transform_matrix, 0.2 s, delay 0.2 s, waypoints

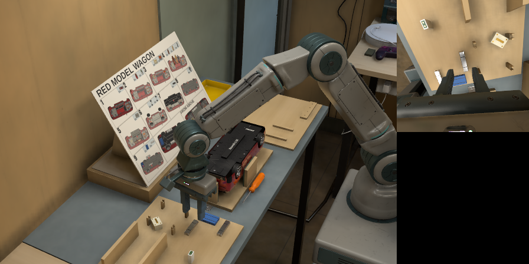R 446 370 65, 0 1 -100, 99 -13 0, 36. Camera -48 1219 983, 40 -72 -57, -88 -48 -2
matrix: 0.135 0.991 -0.004 0.446 0.991 -0.135 0.005 0.370 0.004 -0.005 -1.000 0.065; gripper: 0.036

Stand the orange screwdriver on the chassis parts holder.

matrix: 0.750 0.659 -0.062 0.421 0.661 -0.745 0.082 0.330 0.008 -0.103 -0.995 0.113
